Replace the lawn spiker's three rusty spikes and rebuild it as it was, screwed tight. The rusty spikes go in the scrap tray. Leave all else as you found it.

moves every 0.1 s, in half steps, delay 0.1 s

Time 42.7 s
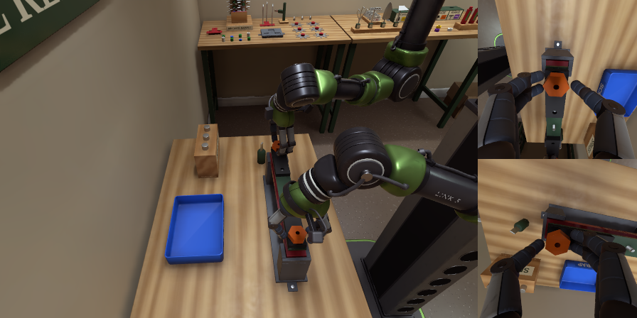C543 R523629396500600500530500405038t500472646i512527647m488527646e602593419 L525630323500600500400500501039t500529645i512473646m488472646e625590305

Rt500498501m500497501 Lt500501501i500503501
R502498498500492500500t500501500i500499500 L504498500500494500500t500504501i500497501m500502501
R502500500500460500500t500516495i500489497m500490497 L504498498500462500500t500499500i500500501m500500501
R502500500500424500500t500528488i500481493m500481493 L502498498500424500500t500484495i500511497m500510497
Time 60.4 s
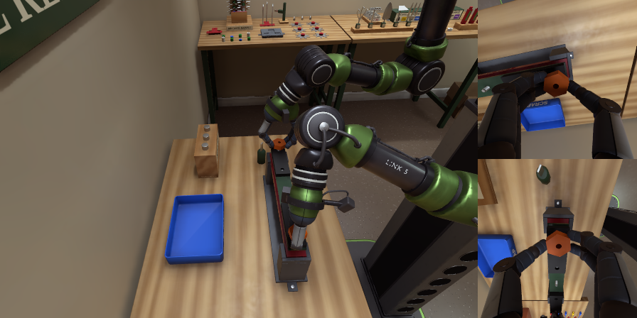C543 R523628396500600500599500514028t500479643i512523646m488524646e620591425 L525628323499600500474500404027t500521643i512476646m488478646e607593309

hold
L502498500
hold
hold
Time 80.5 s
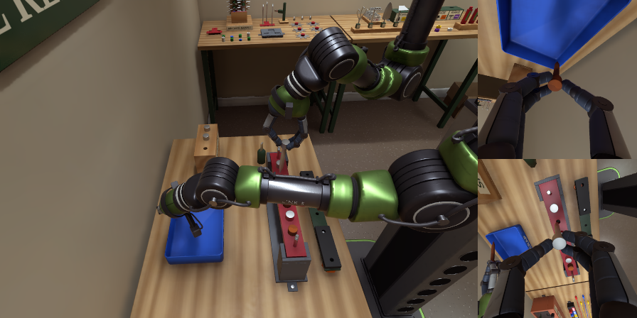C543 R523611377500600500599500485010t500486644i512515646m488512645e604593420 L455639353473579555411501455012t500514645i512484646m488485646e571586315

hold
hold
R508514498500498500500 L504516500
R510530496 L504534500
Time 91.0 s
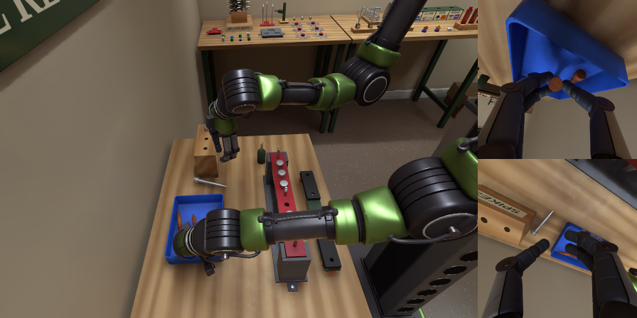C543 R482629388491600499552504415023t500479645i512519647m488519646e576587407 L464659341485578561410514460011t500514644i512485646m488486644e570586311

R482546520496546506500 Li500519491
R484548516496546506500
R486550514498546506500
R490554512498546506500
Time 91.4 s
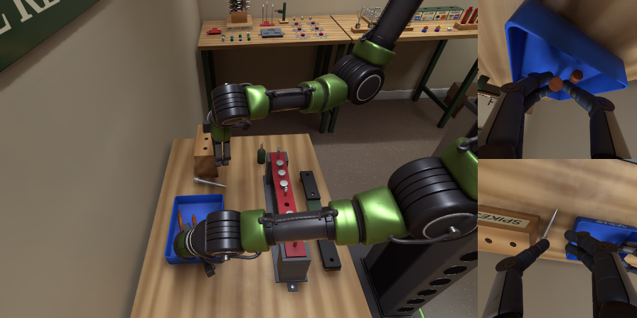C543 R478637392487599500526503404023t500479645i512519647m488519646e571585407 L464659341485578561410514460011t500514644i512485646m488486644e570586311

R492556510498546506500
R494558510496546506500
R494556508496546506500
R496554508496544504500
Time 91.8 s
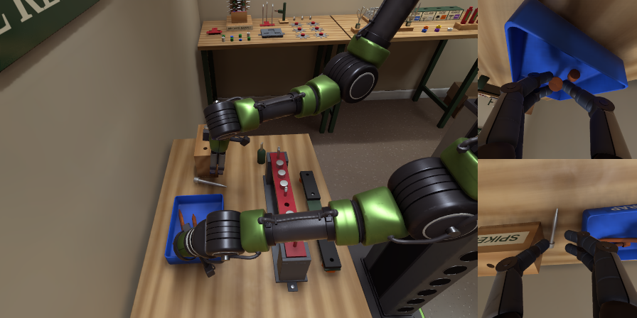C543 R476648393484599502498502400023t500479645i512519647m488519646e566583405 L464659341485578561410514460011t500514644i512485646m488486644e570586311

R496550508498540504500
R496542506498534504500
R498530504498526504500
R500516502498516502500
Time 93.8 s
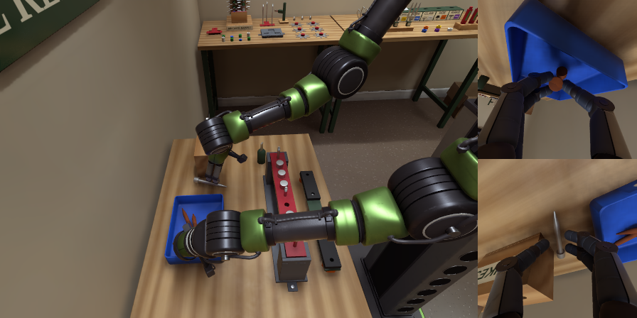C543 R474658395482598505470500405023t500479645i512519647m488519646e558578403 L464659341485578560410514460011t500514644i512486646m488486644e570586311

hold
hold
hold
hold
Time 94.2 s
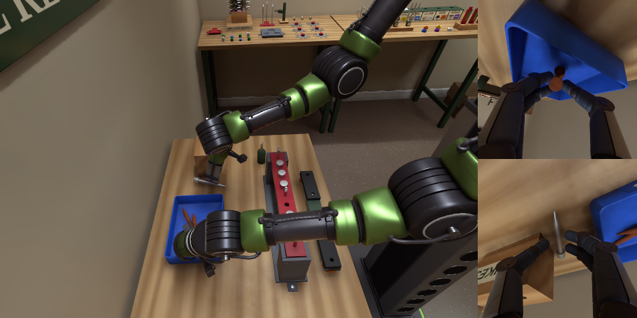C543 R475658395482598505470500405023t500479645i512519647m488519646e558578403 L464659341485578561410514460011t500514644i512486646m488486644e570586311

hold
Lt500483492m500511497
hold
hold
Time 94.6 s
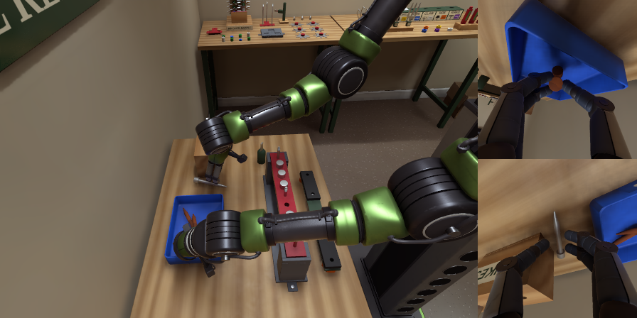C543 R475658395482598505470500405023t500479645i512519647m488519646e558578403 L464659341485578561410514460011t500514644i512486646m488486644e570586311

R502502500 Li500518491m500510497
R502518500 L502500502498502500500t500492497i500509496m500505499
R502536500 Lt500501500i500499500m500500501
R504544500 Lt500502500i500498500m500498500
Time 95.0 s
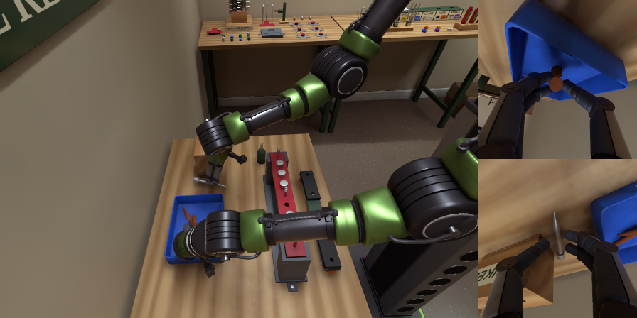C543 R474660395482598505470500405023t500479645i512519647m488519646e557578403 L464660341486578560409514460012t500515644i512485646m488486644e570586311

R504542502 L502496498t500502500i500497500m500497500
R502536502 L504482490t500502500i500497500m500496500
R502528502 L508464480500498500500t500506500i500493500m500493501
R504518500 L508440478t500507500
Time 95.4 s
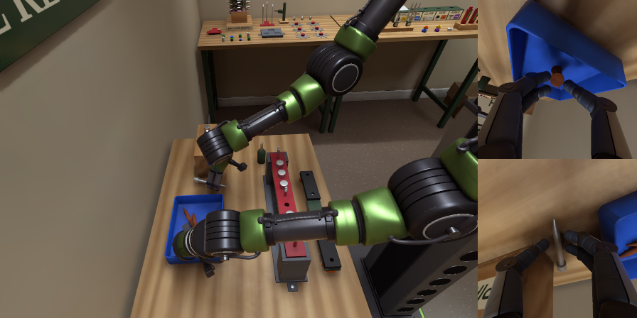C543 R474668395482598505470500405023t500479645i512519647m488519646e554576402 L464658340486579560409514460019t500518645i512481647m488483645e570586311

L506416480i500496500
L504398486m500497501
L504390492t500501501
Ri500502501 L502394496
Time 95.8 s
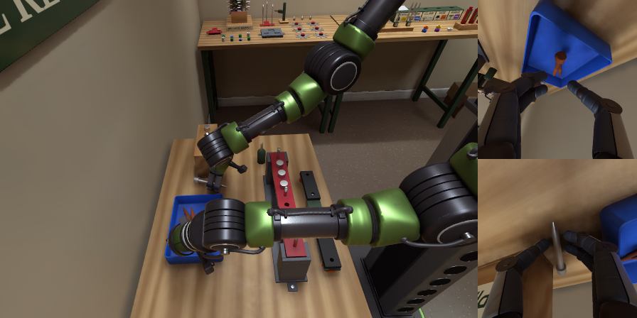C543 R474669394482598505470499405022t500479645i512518646m488519646e552574401 L465644337485579560410514460031t500525645i512476647m488478646e575587310

L504406496
Ri500503501 L504426498
L502446498
L502470498
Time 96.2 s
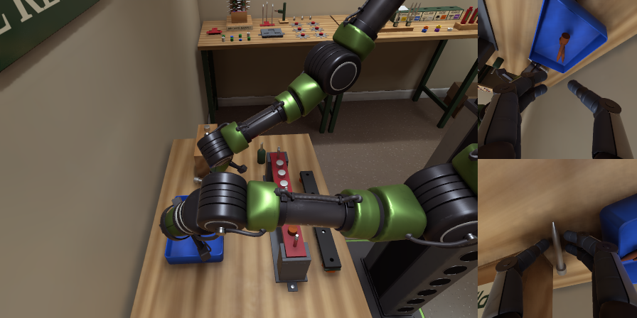C543 R474669394482598505470499405022t500479645i512518646m488519646e552574401 L465629336485579560410514460031t500525646i512476647m488477646e576588310

hold
Ri500504501 L502496500
hold
Ri500504502
hold
Ri500504502
hold
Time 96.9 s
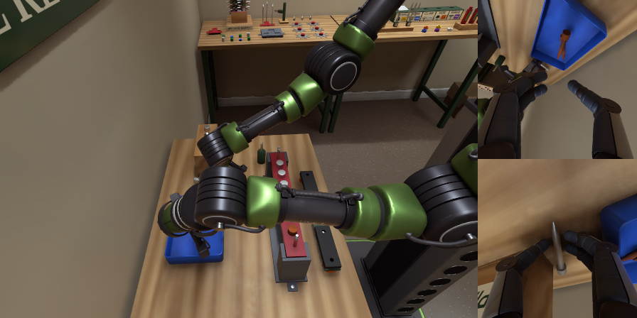C543 R474669395482598505470499405022t500479645i512518646m488519646e552574401 L465626336486579560410514460031t500525646i512476647m488477646e575588309

Ri500505502
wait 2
R504500502t500504500i500497501m500496500
R504498502i500496500
Rt500504500i500495500m500496500
Rt500504500i500495500m500496500
Rt500504500i500495500m500496500
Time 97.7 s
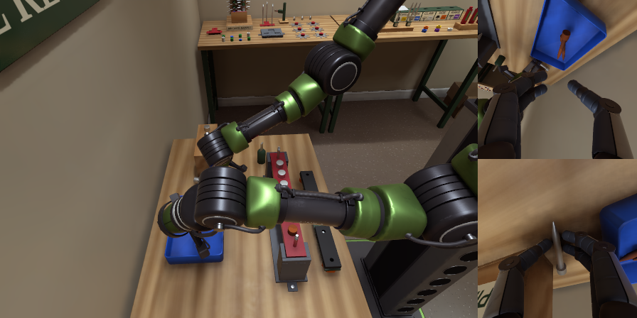C543 R474669395482598505470499405016t500483645i512516647m488516646e552574401 L465626336486579560410514460031t500525646i512476647m488477646e575588309

Rt500502500i500499500m500499500
Rt500507497i500494498m500494498
Rt500516492i500486494m500487494
Rt500522488i500481491m500482492
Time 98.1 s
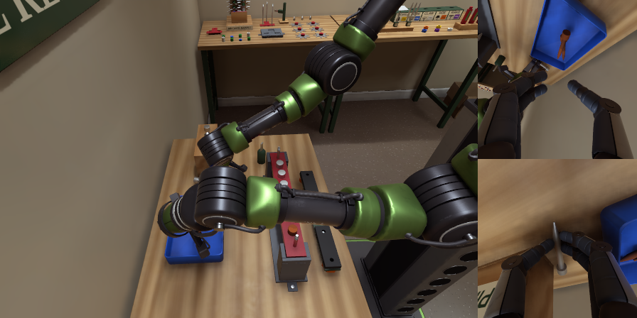C543 R475669395482598505470499405005t500489644i512511646m488511646e552575401 L465626336486579560410514460031t500525646i512476647m488477646e576588309

R506498500t500515493i500486494m500488495
R520500496t500508497i500492497m500493498
R534500492i500493498m500494498
R546502489t500503499i500497499m500497499
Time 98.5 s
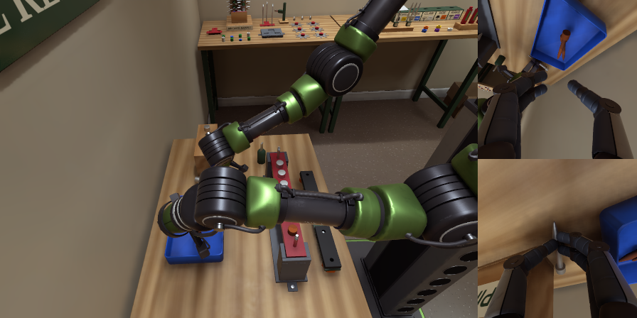C543 R476668394482598505470500405000t500493642i512507644m488507644e553575401 L465626336486579560410514460031t500525646i512476647m488477646e576588309

R554502489t500499501i500499500m500501500
R556502487500506500500t500498501i500501500m500502500
R558502487500512500500m500502501
R556502485500516500500t500500501i500500501m500500501
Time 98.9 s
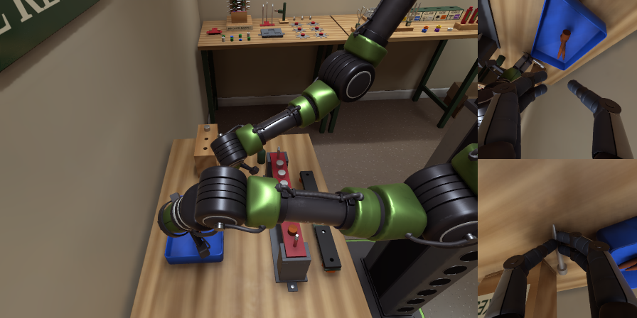C543 R484668392482598506468500405000t500491643i512508645m488508644e562581403 L465626336486579560410514460031t500525646i512476647m488477646e576588309

R552500487500516500500i500499500
R546498489498514500500t500501500
R540498490498512500500t500496502i500504501m500503501
R526498494t500496502
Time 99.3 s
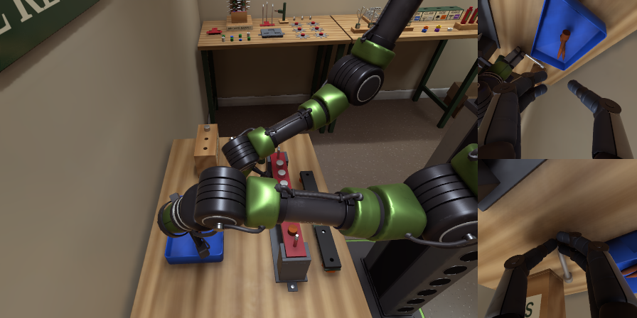C543 R493669390482598507460499408000t500491644i512507645m488508645e569584404 L465626336486579560410514460031t500525646i512476647m488477646e575588309

hold
hold
hold
R502498500500498500500t500498500i500502500m500502500
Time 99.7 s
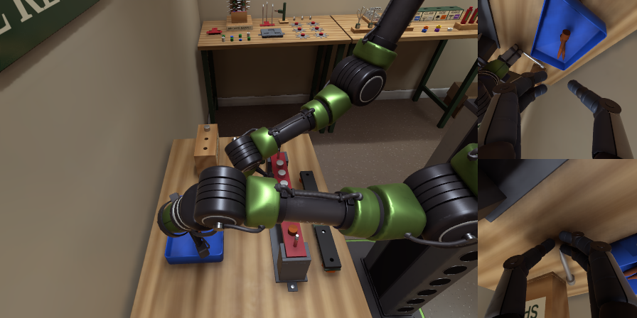C543 R495669389483598507458499409006t500488645i512511646m488511646e571585404 L465626336486579560410514460031t500525646i512476647m488477646e575588309

Rt500492500i500508500m500508500
hold
R500498502
R488494506498496498500
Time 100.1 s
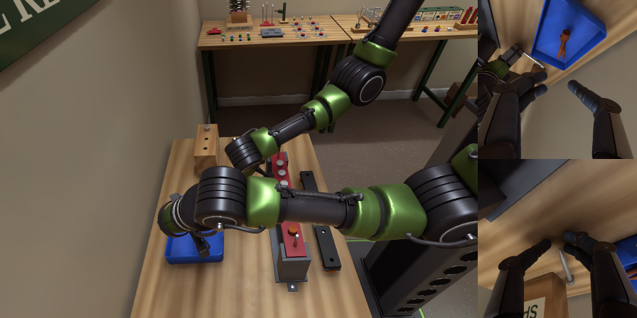C543 R495669389483598507458499409019t500481646i512518646m488517646e571585404 L465626336486579560410514460031t500525646i512476647m488477646e576588309

R474490510498492496500
R460490514498488492500
R454494515498484490500
R448496515496484490500
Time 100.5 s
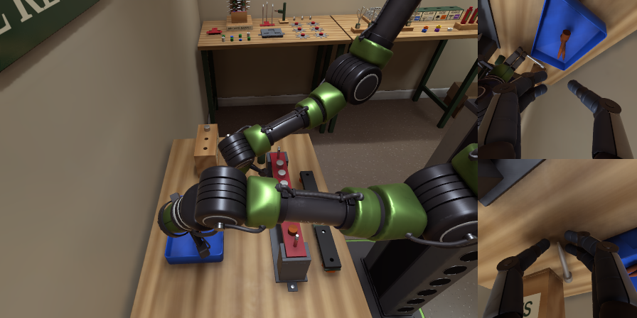C543 R490668391486599505463500407022t500480646i512519646m488519646e567583404 L465626336486579560410514460031t500525646i512476647m488477646e575588309

R450498517496484490500
R454500515498486492500
R462502514498490494500
R470504510500494498500
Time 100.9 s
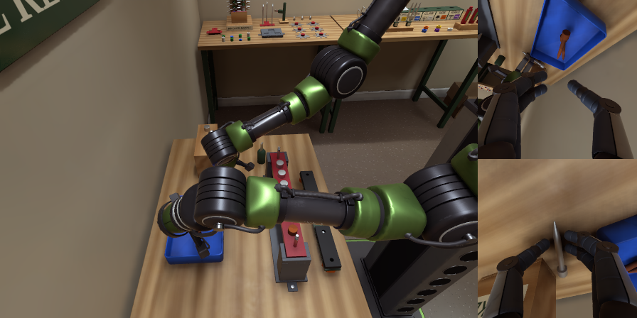C543 R481668393492600502472500404022t500480646i512519646m488519646e557578402 L465626336486579560410514460031t500525646i512476647m488477646e575588309

R476506508
hold
R494500502
hold
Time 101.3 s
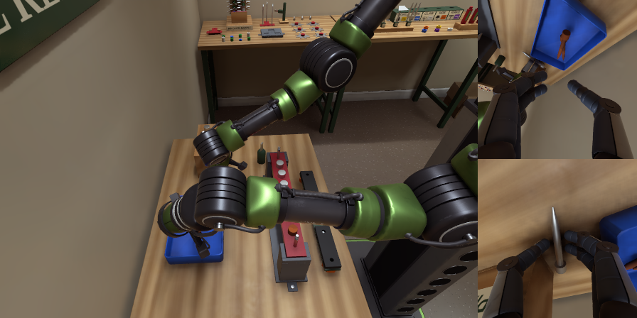C543 R477669394493600502473500404022t500480646i512519646m488519646e549572401 L465626336486579560410514460031t500525646i512476647m488477646e576588309

hold
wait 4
R504498502
R504498504
hold
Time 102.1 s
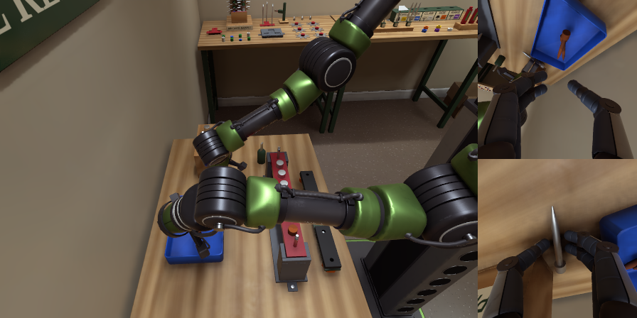C543 R477669394492600502473500404022t500480646i512519646m488519646e549572401 L465626336486579560410514460031t500525646i512476647m488477646e576588309

hold
hold
R504498502500498500500t500504500i500497500m500496500
Rt500505500i500496500
Rt500505500m500496500
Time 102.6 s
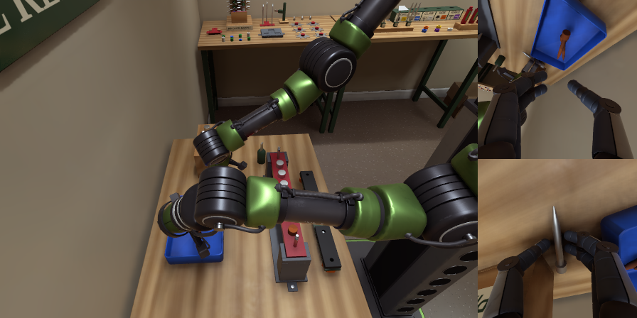C543 R477669395492600502473500404021t500481646i512519646m488518646e549572401 L465626336486579560410514460031t500525646i512476647m488477646e576588309

Rt500505500i500496500m500496500
R502498500500502500500t500505500i500496500m500496500
Ri500496500m500495500
Rt500501500i500496501m500501500
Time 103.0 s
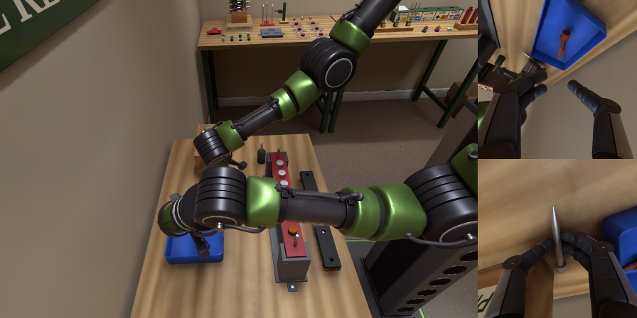C543 R477669395493600502474500404009t500487646i512514646m488513647e549572401 L465626336486579560410514460031t500525646i512476647m488477646e576588309

Rt500507497i500497499m500496498
Rt500518491i500489495m500487494
R504500502t500526484i500481490m500479490
Rt500524487m500480491
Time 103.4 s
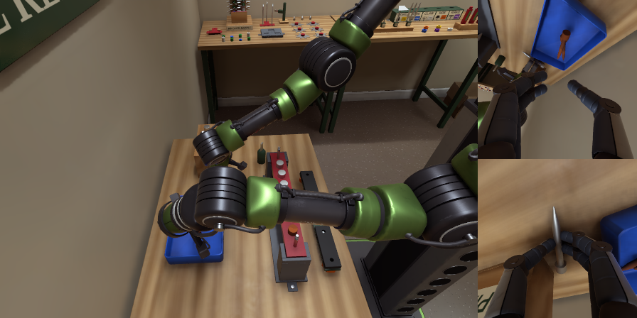C543 R477669394493600502473500404005t500490644i512512646m488512646e548572401 L465626336486579560410514460031t500525646i512476647m488477646e576588309

Rt500524486i500479490m500478490
Rt500526485i500477488m500476488
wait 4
R502496500
R502482500
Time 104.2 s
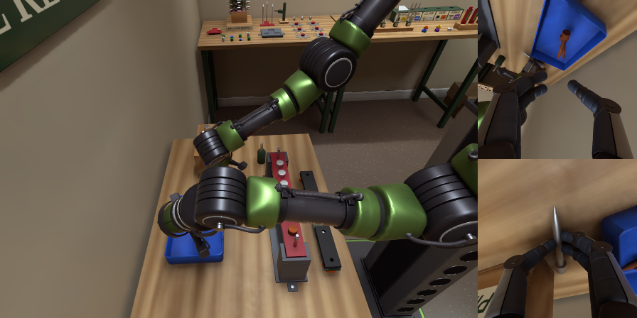C543 R477669395493600502473500404004t500491644i512512646m488512646e549572401 L465626336486579560410514460031t500525646i512476647m488477646e576588309

R502466498498498504500
R504446494498494512500
R506430488498492522500
R508412482498488530500i500485493m500485493
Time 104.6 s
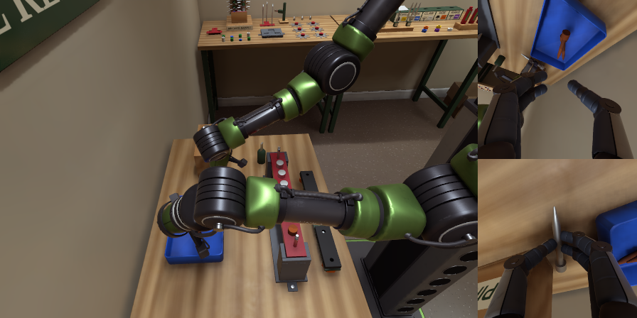C543 R477665394490600502474499403000t500500640i512505643m488504643e554576402 L465626336486579560410514460031t500525646i512476647m488477646e576588309

R510402478496486538500t500511494i500490496m500489496
R510398474496484540500t500487507i500506504m500506504
R506426480498488530500i500506504
hold
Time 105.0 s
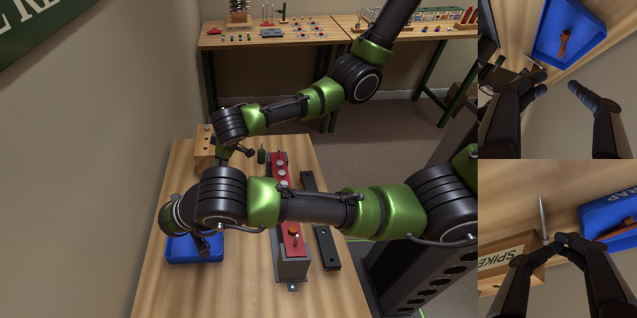C543 R478649390470596498483493402000t500500640i512505644m488504644e571585406 L465626336486579560410514460031t500525646i512476647m488477646e576588309

Rm500503501
hold
hold
hold
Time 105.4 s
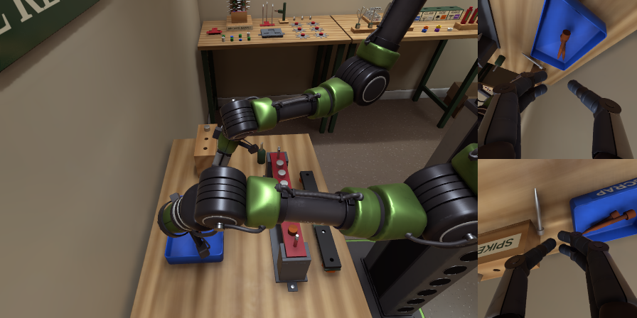C543 R477644389464593497486491401002t500489645i512509647m488509646e575587407 L465626336486579560410514460031t500525646i512476647m488477646e575588309

R504510506500502494500t500498500i500502500m500502500
R506524510500506488500t500491500i500510500m500510500
R506542518500510480500t500491500
R506554522500512474500
